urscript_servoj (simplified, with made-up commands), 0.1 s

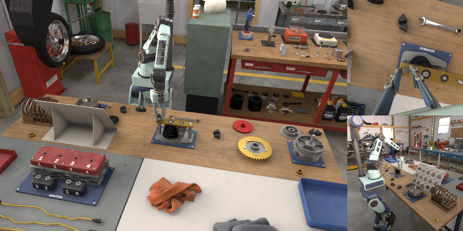R joints -45 35 -33 97 23 55 157, 506 188 150, -1 0 -100, -46 89 0, 29. Torso joints 376. Base. Camera 1819 469 1111, -81 -12 -58, -17 99 3
servoj([-0.7917, 0.6196, -0.5704, 1.6877, 0.3958, 0.9598, 2.7404])
rq_move(201)
set_torso([0.376])
set_base([0.000, 0.000, 0.0000])

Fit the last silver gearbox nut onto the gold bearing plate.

servoj([-0.7969, 0.5976, -0.5801, 1.6880, 0.3839, 0.9788, 2.7442])
set_base([0.000, 0.000, -0.0001])
